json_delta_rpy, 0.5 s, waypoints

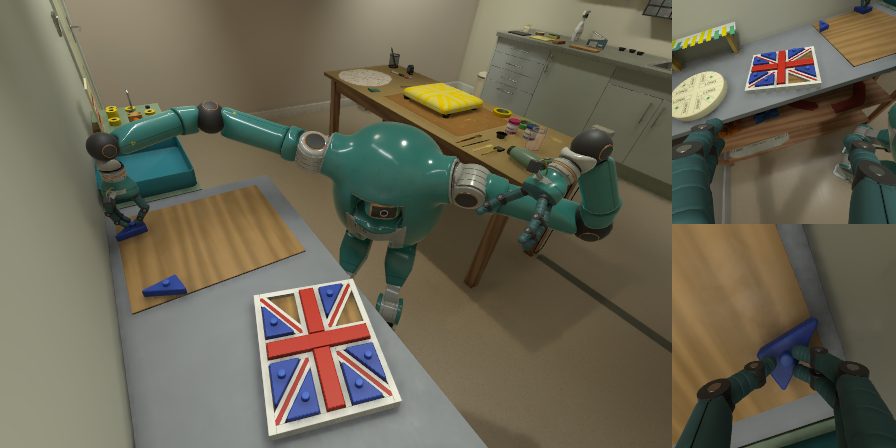R 444 -661 49, 1 0 -100, 49 -87 0, 16, tips 0 -17 145, 12 16 146, -12 17 146. L 312 308 251, 51 -53 -68, -82 -54 -20, 126, tips 0 75 145, 12 -74 147, -12 -74 147. Base. Camera 1001 138 709, -74 -23 -63, -34 94 5

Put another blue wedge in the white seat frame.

{"right": {"position": {"x": -0.1, "y": 0.1, "z": -5.3}, "rotation": {"roll": 0.1, "pitch": -0.1, "yaw": 0.0}, "grip": 0.01, "thumb": {"thumb_x": 0.0, "thumb_y": 11.2, "thumb_z": -3.1}, "index": {"index_x": 0.0, "index_y": -7.7, "index_z": -1.6}, "middle": {"middle_x": 0.0, "middle_y": -9.0, "middle_z": -1.8}}, "left": {"position": {"x": -0.1, "y": 0.1, "z": -0.1}}}
